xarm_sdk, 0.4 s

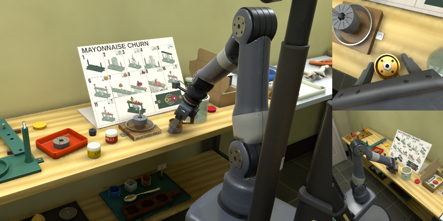R 444 -93 21, 40 18 -90, 40 -92 -1, 73. Camera -327 809 625, 61 -67 -42, -72 -69 5
arm.set_servo_cartesian([444.1, -92.7, 20.9, -179.6, -25.7, 23.2])
arm.set_gripper_position(568)

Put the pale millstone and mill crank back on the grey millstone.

arm.set_servo_cartesian([443.9, -93.0, 21.0, -179.7, -25.7, 23.1])
arm.set_gripper_position(350)
